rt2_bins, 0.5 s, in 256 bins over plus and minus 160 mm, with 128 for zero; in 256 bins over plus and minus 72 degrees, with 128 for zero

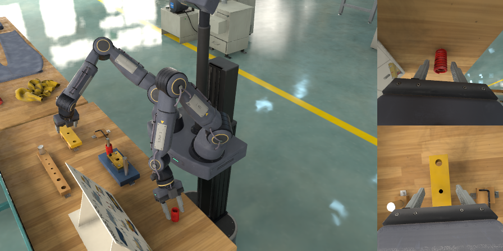R 461 -471 95, -4 -45 -89, -100 7 0, 78. L 364 278 46, 5 47 -88, -99 10 0, 54. Base. Camera 911 948 1087, -55 -60 -58, -75 66 2

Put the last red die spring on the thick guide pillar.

0 128 128 128 128 128 128 73 128 128 128 128 128 128 249 128 128 128
